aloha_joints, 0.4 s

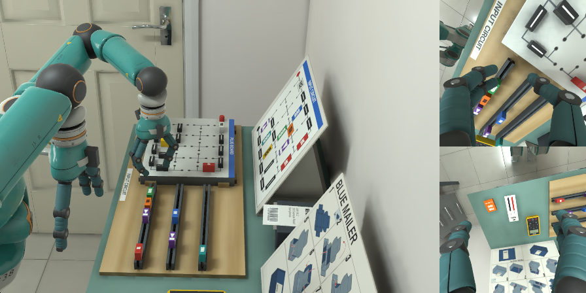R joints 149 71 -74 107 131 -107 -14, 372 -146 305, 0 0 -100, 0 100 0, 126, tips 0 -75 146, 12 74 147, -12 74 147. L joints 112 108 -76 130 -72 87 88, 371 338 91, -1 -1 -100, 76 65 -1, 45, tips 0 32 145, 12 -31 147, -12 -31 146. Torso joints 389. Base. Camera 730 -906 931, -13 84 -52, 99 16 2
[1.954, 1.889, -1.333, 2.265, -1.252, 1.516, 1.532, 0.36, 0.000, 0.032, 0.145, 0.012, -0.031, 0.147, -0.012, -0.031, 0.146, 2.593, 1.245, -1.298, 1.870, 2.288, -1.870, -0.243, 1.00, 0.000, -0.075, 0.146, 0.012, 0.074, 0.147, -0.012, 0.074, 0.147, 0.389, 0.000, 0.000, 0.000]

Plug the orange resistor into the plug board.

[2.041, 1.707, -1.364, 2.312, -1.260, 1.506, 1.459, 0.36, 0.000, 0.032, 0.145, 0.012, -0.031, 0.147, -0.012, -0.031, 0.146, 2.590, 1.245, -1.299, 1.871, 2.287, -1.868, -0.244, 1.00, 0.000, -0.075, 0.146, 0.012, 0.074, 0.147, -0.012, 0.074, 0.147, 0.390, 0.000, 0.000, 0.000]
